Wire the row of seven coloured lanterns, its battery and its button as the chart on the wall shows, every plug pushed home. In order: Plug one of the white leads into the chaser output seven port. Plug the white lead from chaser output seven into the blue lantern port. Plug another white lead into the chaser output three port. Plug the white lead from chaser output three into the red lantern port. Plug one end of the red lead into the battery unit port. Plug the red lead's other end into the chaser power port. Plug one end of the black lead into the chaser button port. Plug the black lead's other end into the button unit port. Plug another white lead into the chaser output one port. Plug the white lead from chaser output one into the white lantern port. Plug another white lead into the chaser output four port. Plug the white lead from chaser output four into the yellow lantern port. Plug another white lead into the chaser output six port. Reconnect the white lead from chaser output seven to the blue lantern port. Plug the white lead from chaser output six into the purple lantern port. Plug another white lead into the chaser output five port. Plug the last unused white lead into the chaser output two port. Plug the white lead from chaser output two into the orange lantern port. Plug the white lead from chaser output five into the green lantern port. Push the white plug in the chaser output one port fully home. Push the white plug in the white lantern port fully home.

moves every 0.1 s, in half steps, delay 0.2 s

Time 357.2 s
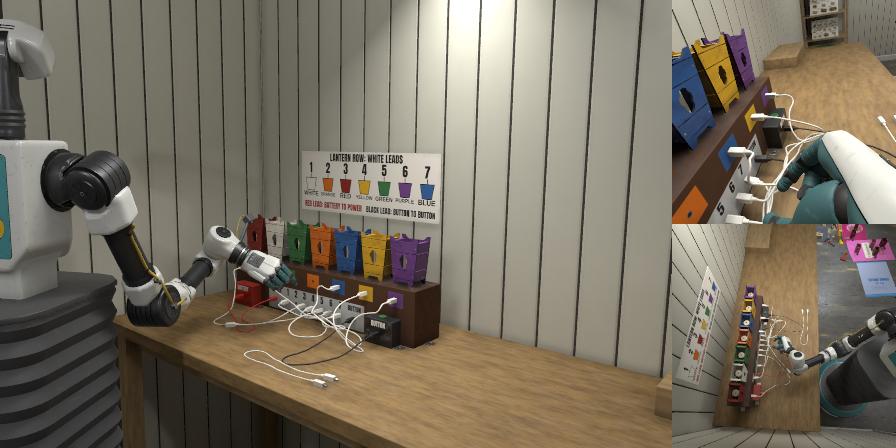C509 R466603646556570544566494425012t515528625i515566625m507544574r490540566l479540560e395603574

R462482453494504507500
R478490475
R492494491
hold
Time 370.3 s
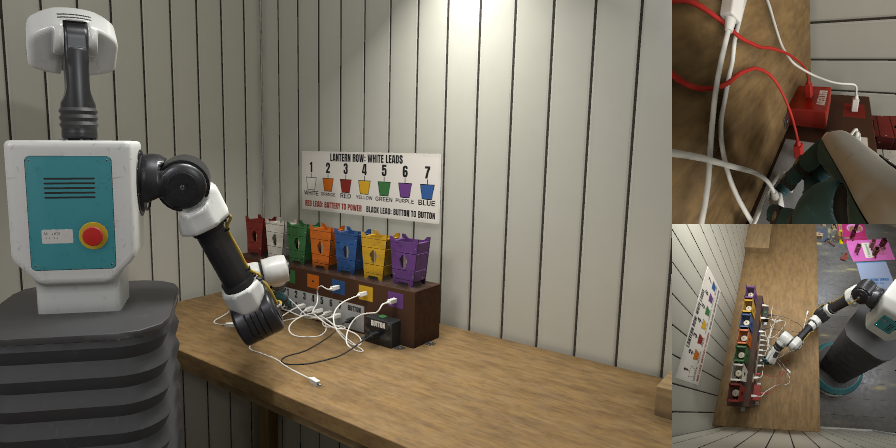C509 R464629678548567556425500566000t515536624i516558626m507545563r490543556l478542551e460601558

R505496506
R505498506
R505498506
R507496504t501515495i503483494
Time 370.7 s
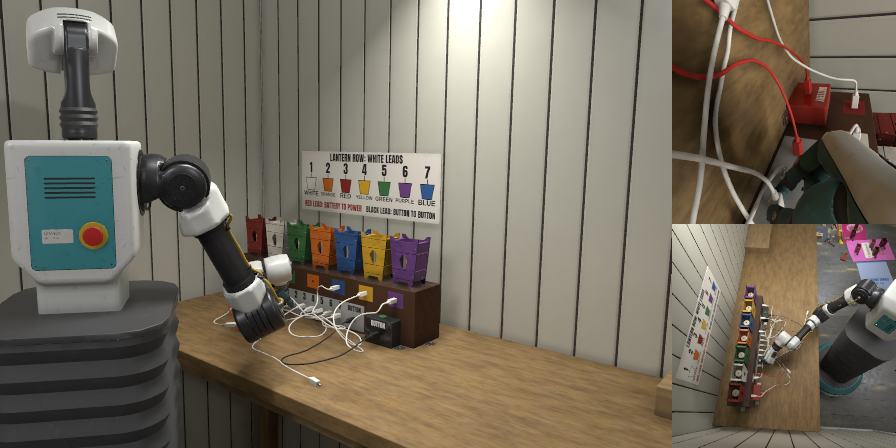C509 R466629679549567556425500566000t515536624i516558626m507545563r490543556l478542551e460600559

R505496504t501518494i503481493
Rt502520492i504478491
R503498503t502523491i504476490
Rt502525489i505474488
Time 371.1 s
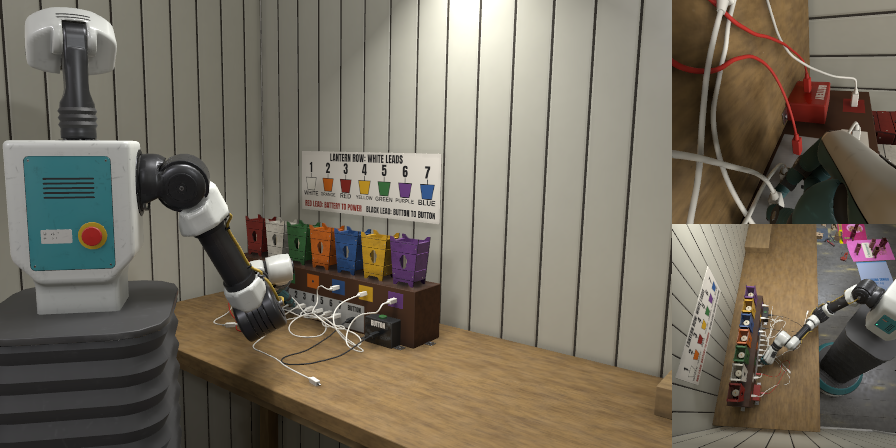C509 R466628679548568556425500566000t515536624i516558626m507545563r490543556l478542551e460600559

Rt503526489i504473487
hold
hold
R505498506
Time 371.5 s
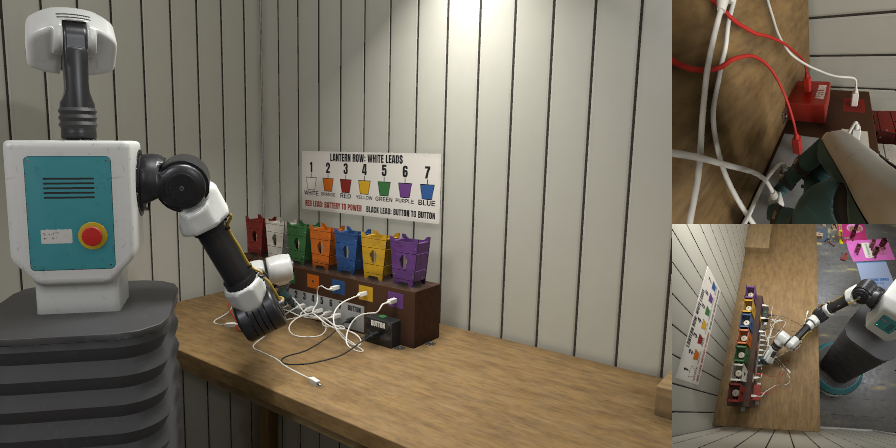C509 R466628679548568556425500566000t515537624i516557626m507545563r490543556l478542551e460600559

R508498507
R512496508
R512498510
R514498510
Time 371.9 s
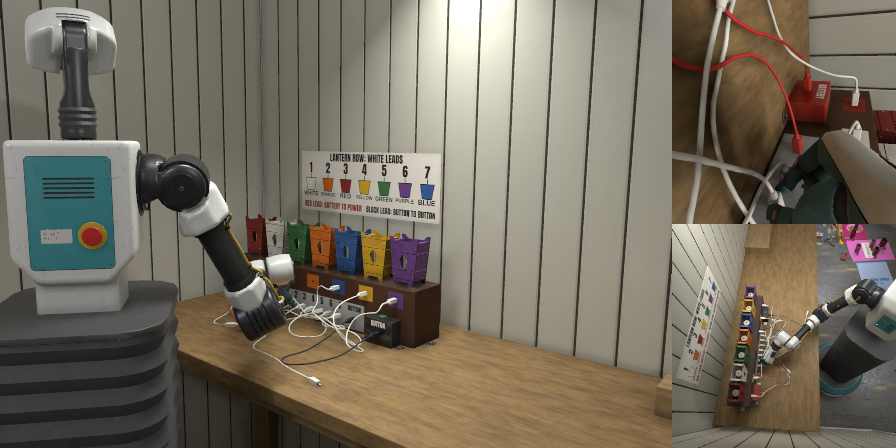C509 R467629680548568556425500566000t516537624i516557626m507545563r490543556l478542551e461600560

R516498511
hold
hold
R512500510
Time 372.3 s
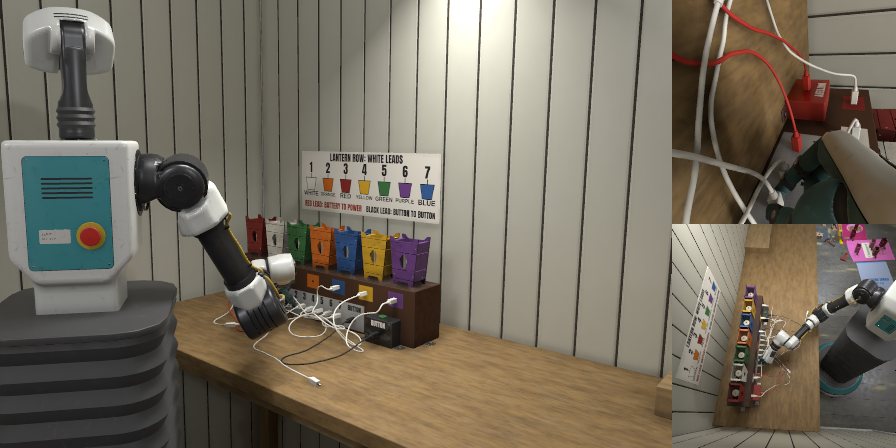C509 R467628680548568556425499566000t517537624i516557626m507545563r490543556l478542551e461599560

hold
hold
R502498501
R497496497t501520492i504478491m500500502r500500501l500499501
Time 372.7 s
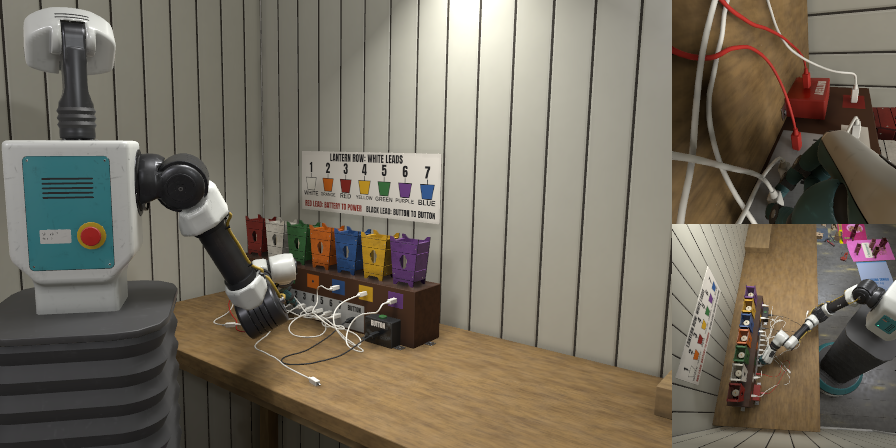C509 R468628681548568556425499566000t517537624i516558626m507545563r490543556l478542551e461599561

R497496497500500500500t499506497i501493496m500498506r500498506l500500503
Rt499494500i500505499m500499507r500498505l501497506
Rt499491500i499507499m499499508r500498507l501498506
Rt499490501i499507500m499500506r500499506
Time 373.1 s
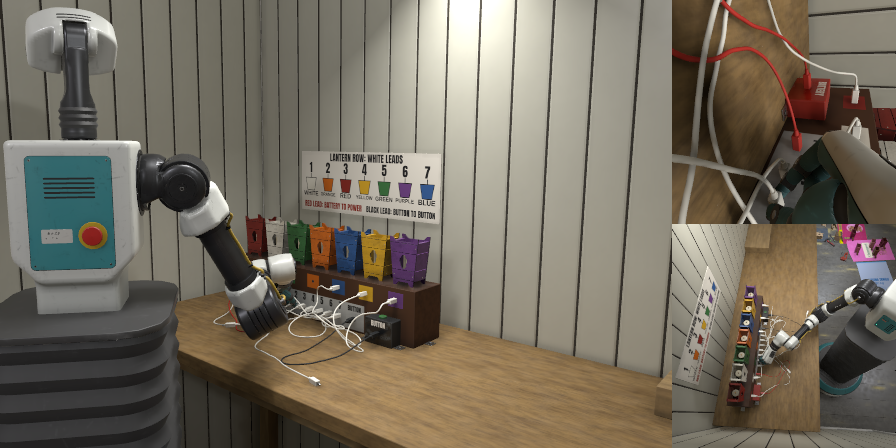C509 R468629681548568556425499566000t516536624i516559626m507544567r490541559l478541553e461599560

R488488490t499492500m499500505r500500505l500500503
R481484480i500501500m500501504
R472484467t500496500
R466484459t500498500i500499500m500500502
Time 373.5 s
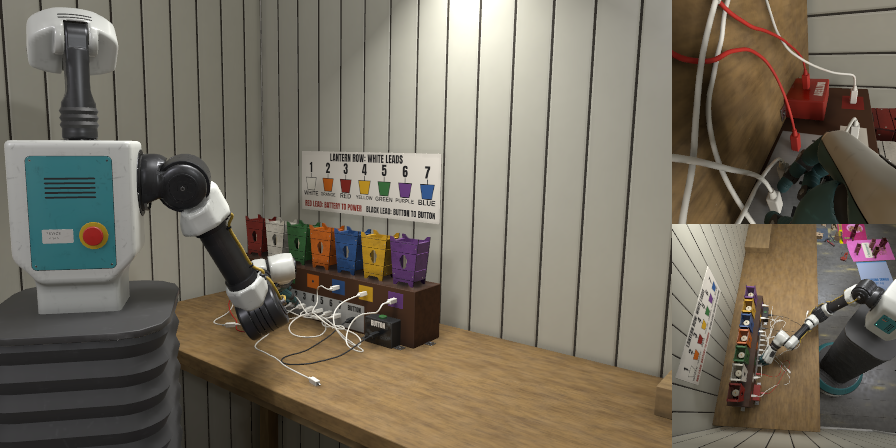C509 R466627679548568556425500566013t515527624i515566625m506543575r490540566l479539559e461600558

R461484455t501502500m500500501r500500499
R458484450m500500499
R457478442m500500498
R456466435t500502500
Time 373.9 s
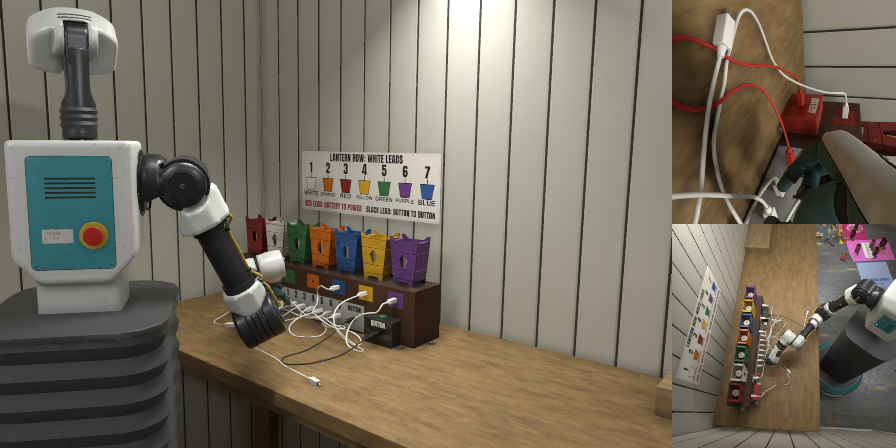C509 R459624670548568556425500566014t515526624i515565625m506544577r490540566l478539559e459603550

R458456431
R463456427496506501500m500500499
R484470420487522502500
R506486414480538503500
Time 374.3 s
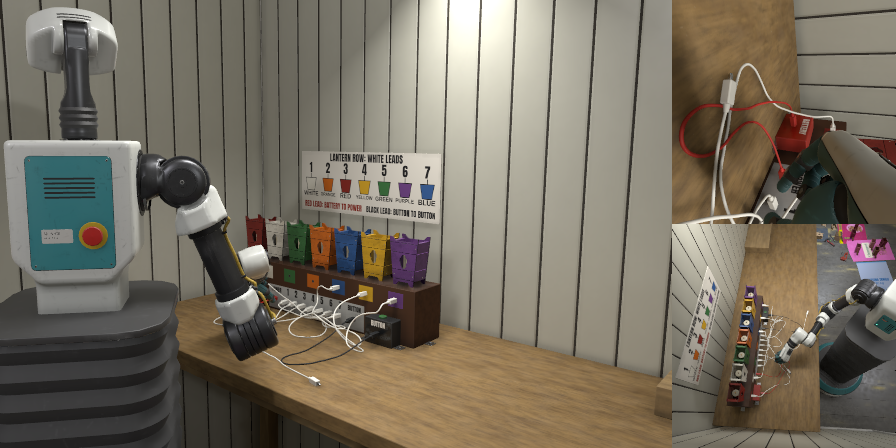C509 R450617656548568555425500566011t515528624i515565625m506544575r490540566l478539559e456606539

R520496410478548504500
R528500410478552504500
R536502413479554502500
R543504419482556499500
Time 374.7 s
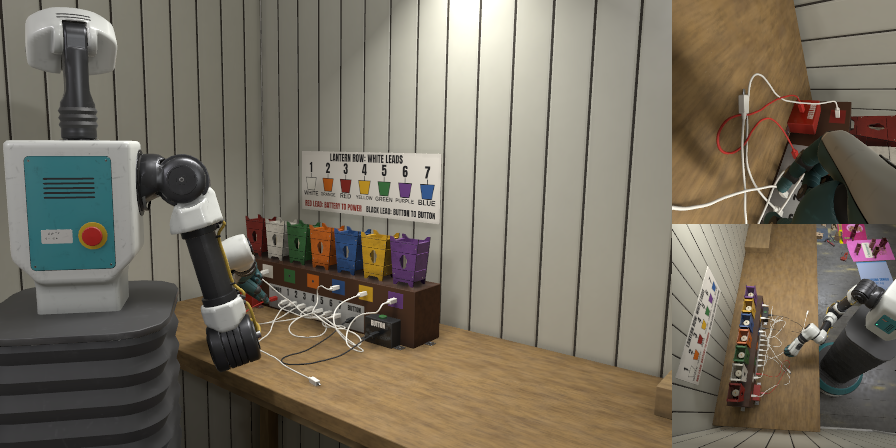C509 R452615636558575530447508584011t515529624i515565625m506544574r490540566l478539559e448608531

R549508425487556494500
R556510429494556492500
R559508428500556487500
R558508423504556485500
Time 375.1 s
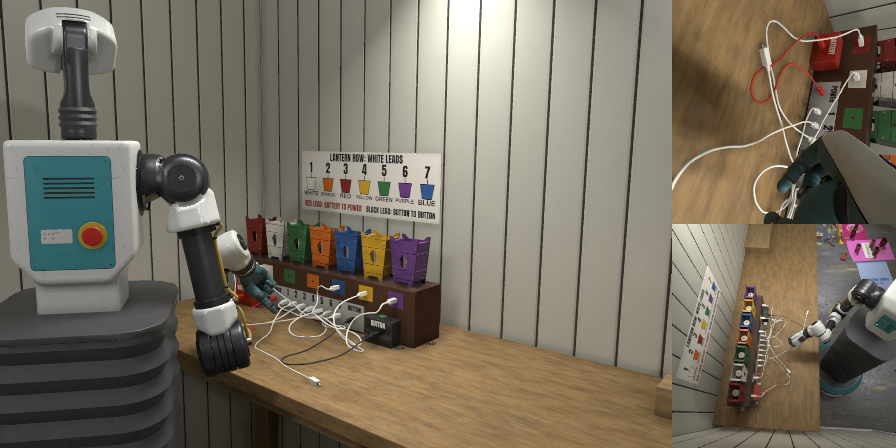C509 R463616617564577496485517597011t515529624i515565625m506544574r490540566l478539559e448607525

R553508418509554484500
R546508413511552482500
R540510412511552484500
R535516410512552487500
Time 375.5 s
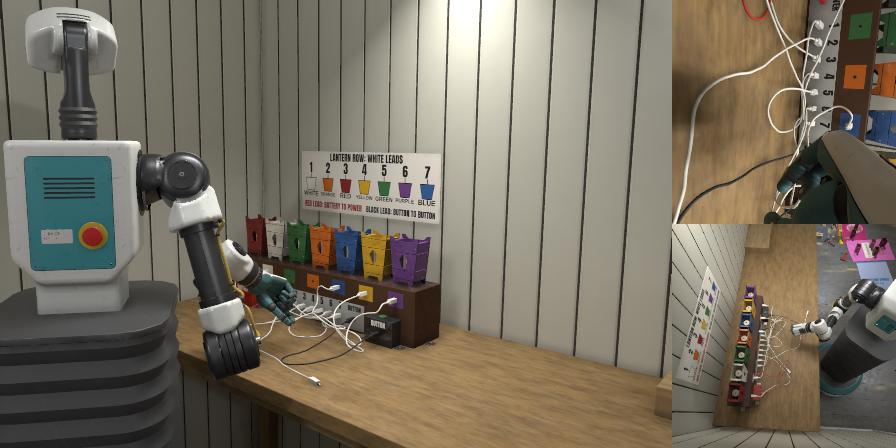C509 R475618598565571473526512596011t515529624i515565625m506544574r490540566l478539559e454603513

R530520411511550491500
R528522410511548497500
R524522417512540503500
R519522426508532507500
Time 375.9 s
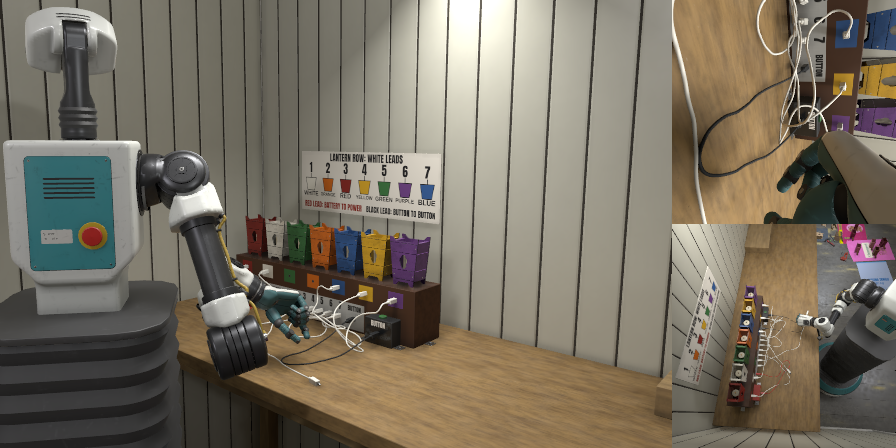C509 R483622577556570456561500579011t515529624i515565625m506544574r490540566l478539559e461596502

R513522441506524508500
R506520458504518507500
R502510480501510504500
hold
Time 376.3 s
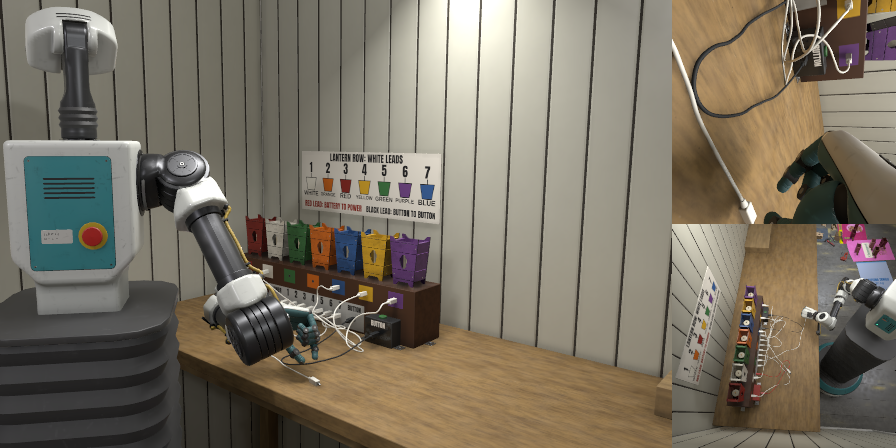C509 R487628562542576450577499564011t515529624i515565625m506544574r490540566l478539559e471585494

R498498501
hold
R498500501500500500500
R502510501500502500500
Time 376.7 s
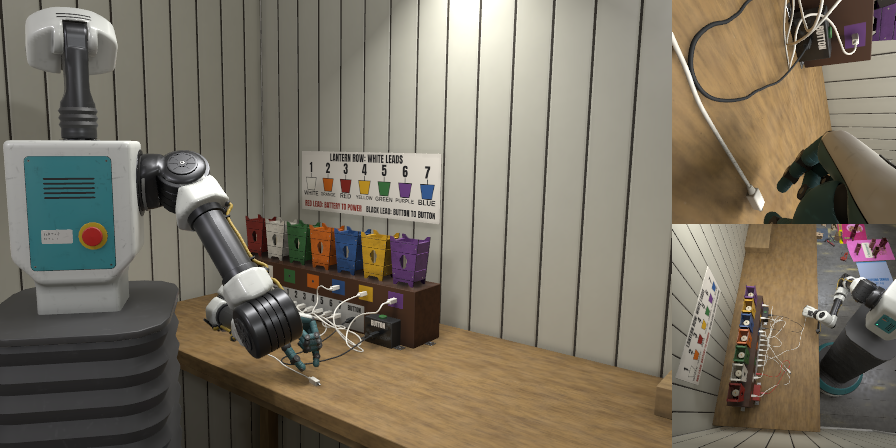C509 R487629560540576449579500562011t515529624i515565625m506544574r490540566l478539559e473584494

R506520500500506500500
R506524500
R504524501500504500500
R502520501
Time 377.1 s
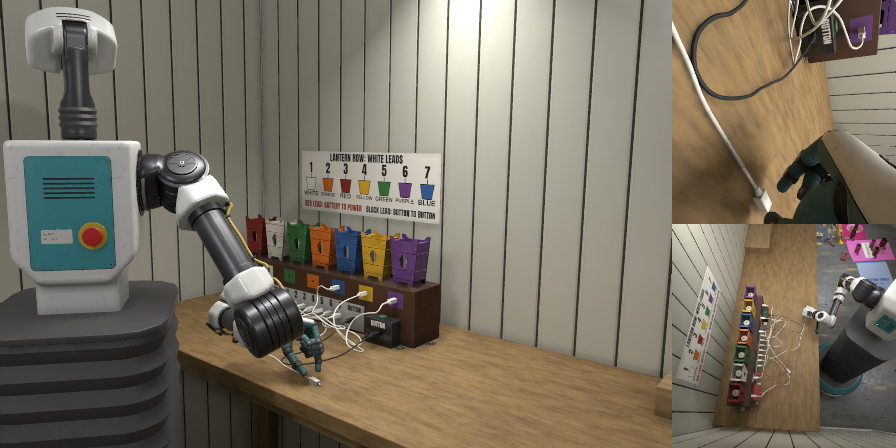C509 R488633560538577448580500559011t515529624i515565625m506544574r490540566l478539559e473584494

R500514500
R498506499
hold
R498500501
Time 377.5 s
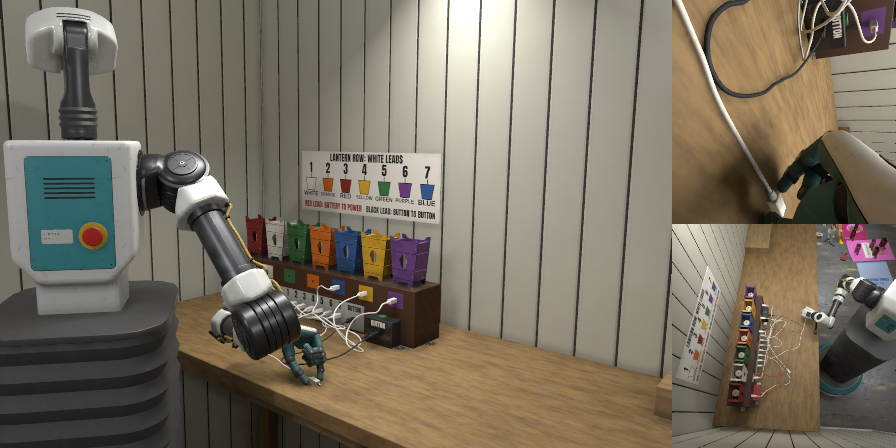C509 R489636559538577448581500558011t515529624i515565625m506544574r490540566l478539559e472585494

Rt501499501
Rt500503501i500496501
hold
Rt501506500i501494500
Rt501506499i501491499
Rt500506499i501491499
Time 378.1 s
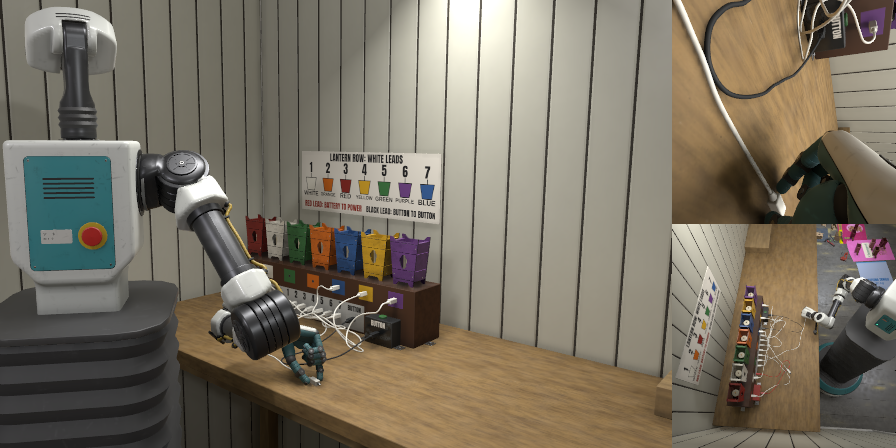C509 R489636560538577448581500559008t514531625i515563626m506544574r490540566l478539559e472585494

Rt500505500i501491499
Rt500499500
Rt501504499i502490497m500500499
Rt501509496i502485494m500500497r500500497l500500497
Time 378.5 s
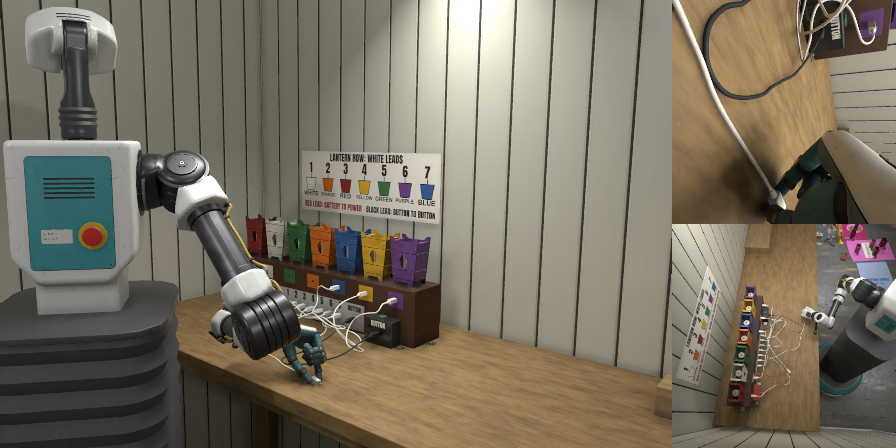C509 R489636560538577448581499559001t515536625i515560627m506544574r490540566l478539559e472585494

Rt501514495i503483493l501500497
Ri503484494m500500497r500500497
Rm500500497r500500497l501501498
Rt502513496m500500497l501500498
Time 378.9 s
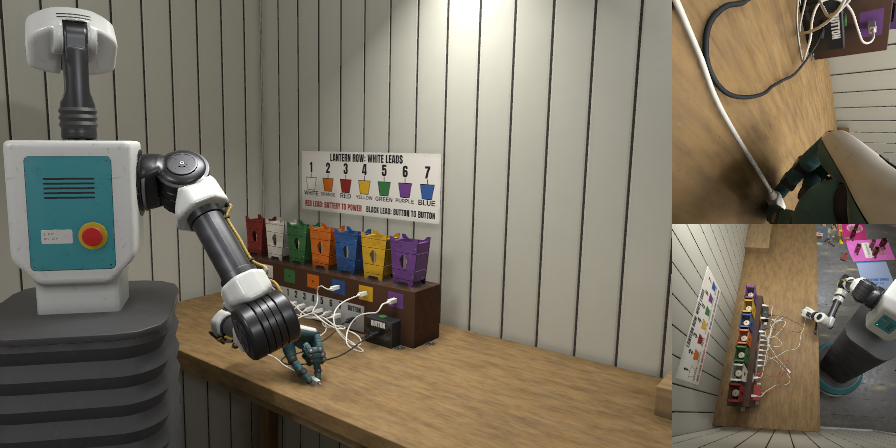C509 R489636560538577448581500559000t515536624i516558626m506544571r490540563l479539557e472585494

Rm500500497r500500497l500500498
Rm500500497r500500497l500500498
hold
Rm500500497r499501498l500501498
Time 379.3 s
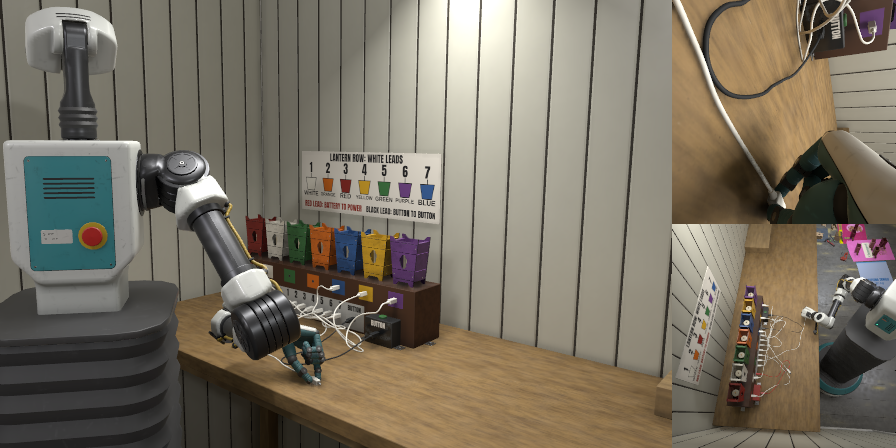C509 R489636560538577448581500559000t515536624i516558626m506544568r491540560l479540554e472585494

R496500499t502515494i503481493m500500497
R496488501t503522491i505475489
R494472507500498500500i505474489m500501498r500501499l500501499
R488454526499488496500t502520492i504478491
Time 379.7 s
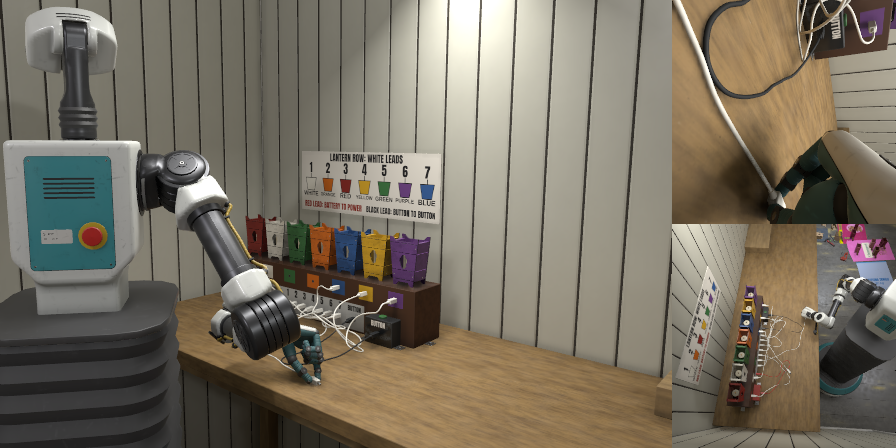C509 R489636560538577448581500558000t515536624i516557626m506544564r490541558l479541552e472585494

R480442548494478492500t502513496i503485495r500501499l500501499
R470440568490472491500t502511497i502488496r500501499
R467446578486468490500t501512496i501486495
R463454583483466495500t502515495i502484494r500501499
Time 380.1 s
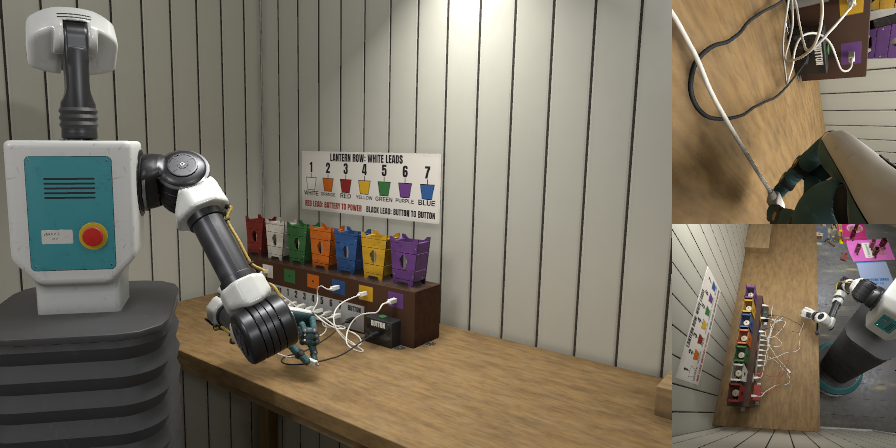C509 R486624569548573452572499570001t515536624i517557626m506545563r490542556l478542551e467591500

R462460587479464502500t502517494i503482493
R460464586478462512500t502511496i502488496
R458468588478458519500
R452478580479454521500
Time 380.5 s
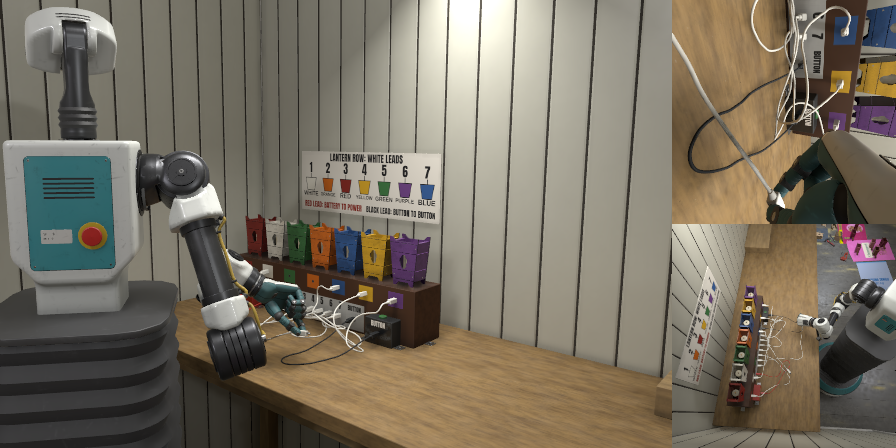C509 R478615588560567456550511586000t515536624i517557626m506545563r490543556l478542551e454604516

R447484574481452522500t502513496i502487495
R445492567488450521500t502515495i502484494
R448500564492448519500t502518494i503482493
R452506559497446516500t502520493i503480492
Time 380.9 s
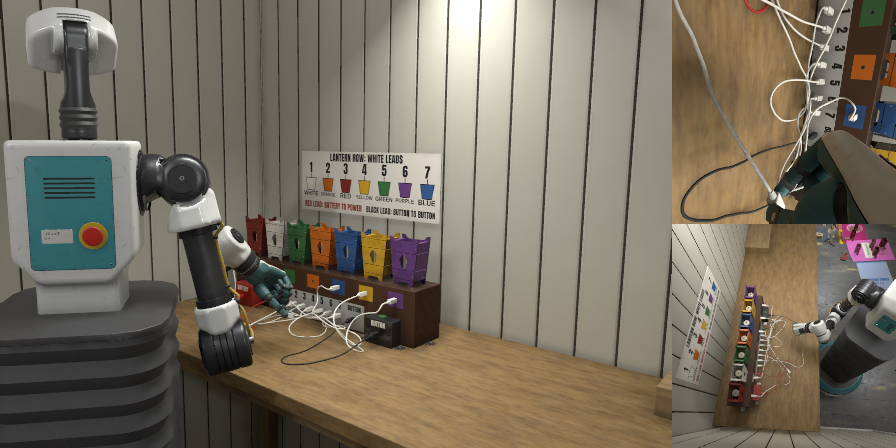C509 R468612605562572469514529595001t516536624i516557626m506545563r490543556l478542551e446609532

R458508557502446513500t503522491i504478490
R468504553505444510500t503524490i505475489
R477500552508444509500
R489494551511444505500
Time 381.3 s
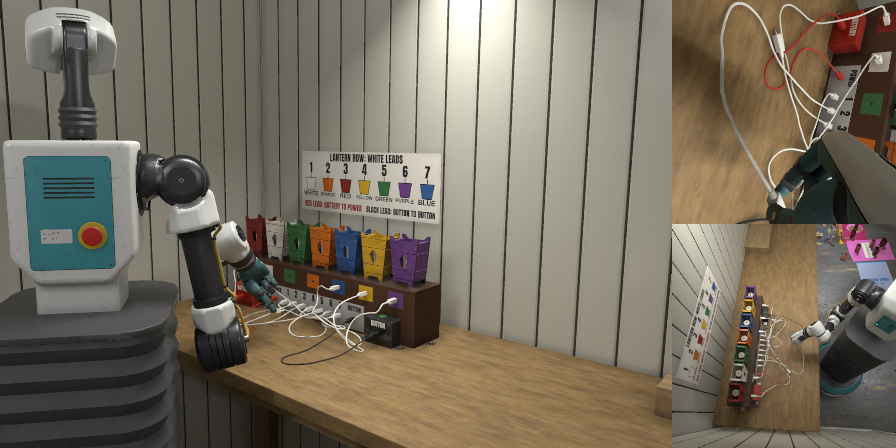C509 R459614619563577495472529592000t516536624i516557626m506545563r490543556l478542551e446608535

R503486555512446501500
R516482559511450497500
R524480561509454496500
R528482567507466498500
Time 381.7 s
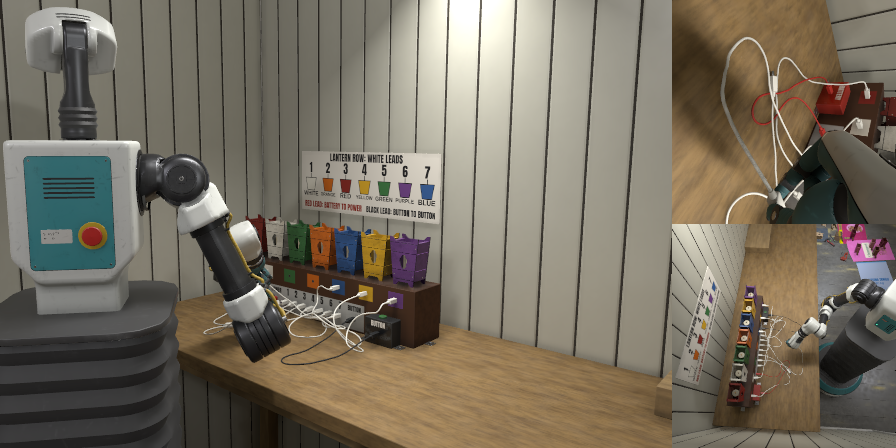C509 R460612633559577526438522575000t516537624i516557626m506545563r490543556l478542551e473597536

R531486574504484499500
R531490580502494501500
R531492580
R532494568
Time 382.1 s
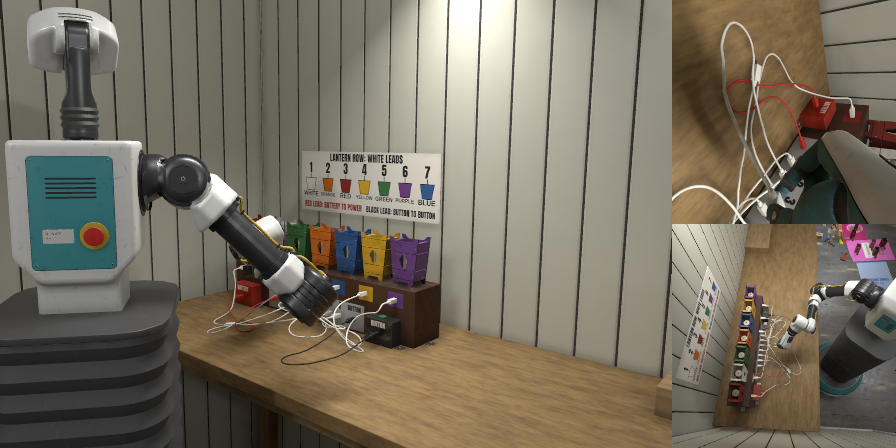C509 R467609649555575537427521565000t516537624i516557626m506545563r490543556l478542551e486586546

R532496553
R526498539
R520496525t503520492i504479491
R512496516t502513495i503486495
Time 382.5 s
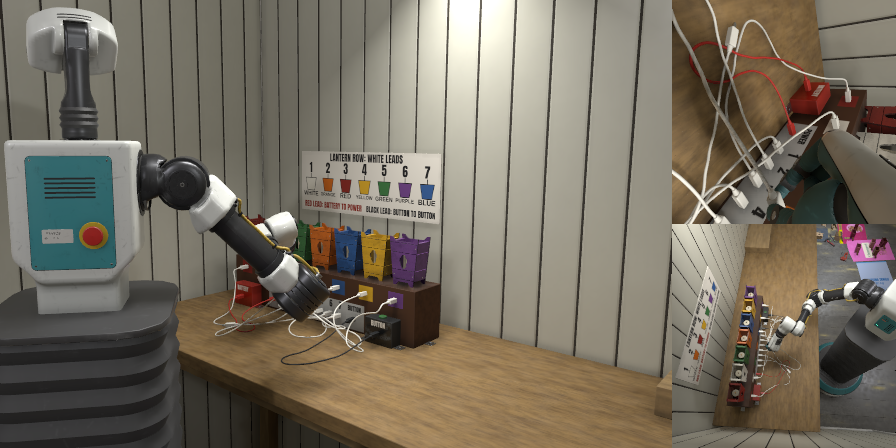C509 R474609662554575537427521565000t516537624i516557626m506545563r490543556l478542551e482587556

R509496513t501511496i502488496
R506498508
hold
hold
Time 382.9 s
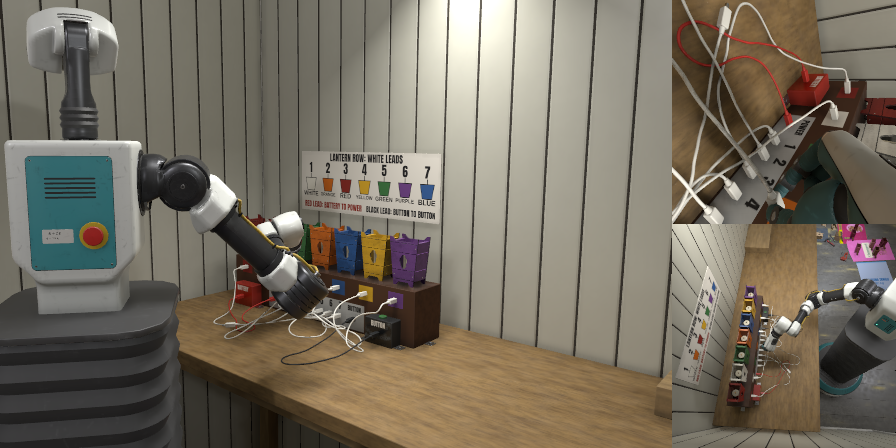C509 R476609665554575537427521565001t516536624i516558626m506545563r490543556l478542551e482587558

hold
R499494502498496499500
R503494505496492501500
R506494508
R506496508499498502500
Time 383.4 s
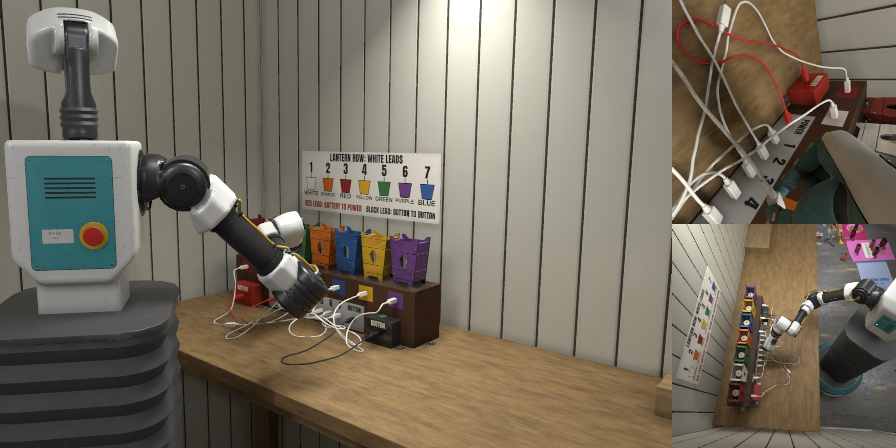C509 R477608665554576538425521563001t516536624i516558626m506545563r490543556l478542551e483585559

R505496506499500502500
R505496506
R503496505
R503498505
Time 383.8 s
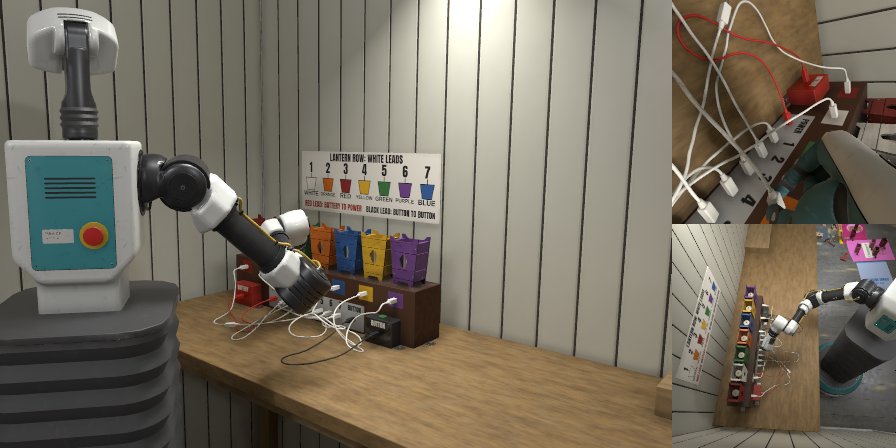C509 R479608667552577538424521562001t516536624i516558626m506545563r490543556l478542551e483584560

R505498506
R507498506t501513496i502486495
Rt502516495i503483494
Rt501518494i503481493
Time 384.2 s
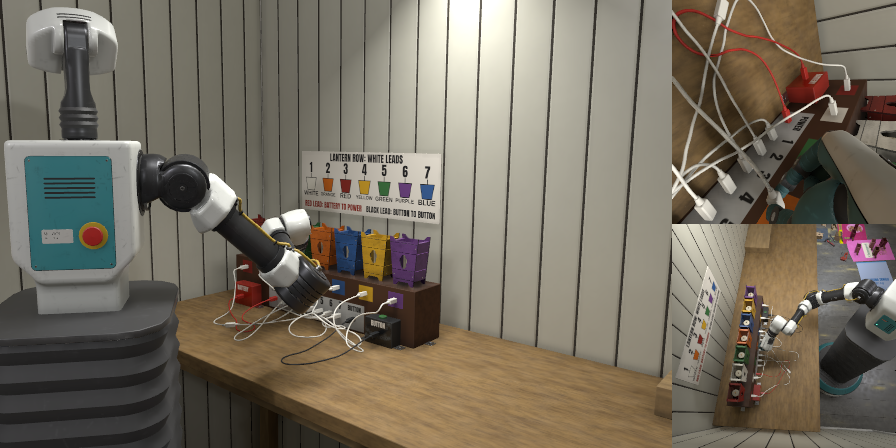C509 R479608668552577538424521562000t516536624i516558626m506545563r490543556l478542551e483584561

Rt502520492i504479491
Rt502522491i505476490
Rt501524489i505473488
R507496504
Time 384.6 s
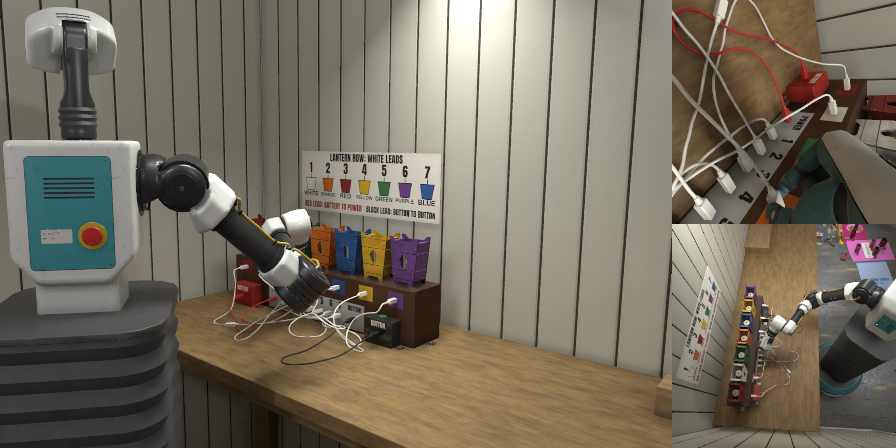C509 R479608668552577538424521562000t517537624i516558626m506545563r490543556l478542551e483584561

R511496505
R510496507t501523490
R512498508
R514498510
